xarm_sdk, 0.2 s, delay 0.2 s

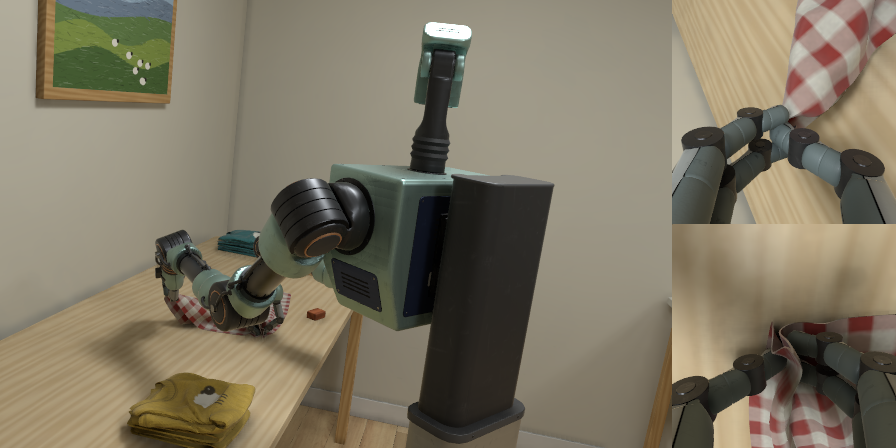R 630 -108 12, 1 0 -100, 71 70 0, 0, tips 0 -7 138, 12 10 142, -12 10 142. L 772 95 104, 65 -33 -69, -70 11 -71, 0, tips 0 -1 141, 12 -5 146, -12 3 142. Base. Camera -661 855 646, 72 -66 -19, -65 -75 12
right.set_servo_cartesian([630.2, -107.6, 12.3, 179.8, 0.2, 134.8])
right.set_gripper_position(0)
right.move_thumb(0.0, -6.7, 138.2)
right.move_index(11.5, 9.7, 141.7)
right.move_middle(-11.5, 10.1, 141.8)
left.set_servo_cartesian([771.6, 94.5, 104.3, -134.0, -9.3, -108.4])
left.set_gripper_position(0)
left.move_thumb(0.0, -1.5, 140.5)
left.move_index(11.5, -4.6, 145.5)
left.move_middle(-11.5, 3.1, 142.4)
base.move(0.0, 0.0, 0.0)

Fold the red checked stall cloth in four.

right.set_servo_cartesian([629.6, -107.0, 9.0, 180.1, 0.0, 134.8])
right.set_gripper_position(42)
right.move_thumb(0.0, -12.1, 143.4)
right.move_index(11.5, 11.4, 144.1)
right.move_middle(-11.5, 11.3, 144.9)
left.set_servo_cartesian([771.0, 94.4, 104.7, -133.9, -9.3, -108.5])
left.move_thumb(0.0, -15.5, 131.4)
left.move_index(11.5, 12.4, 136.2)
left.move_middle(-11.5, 13.2, 137.0)
base.move(-0.1, 0.0, 0.0)
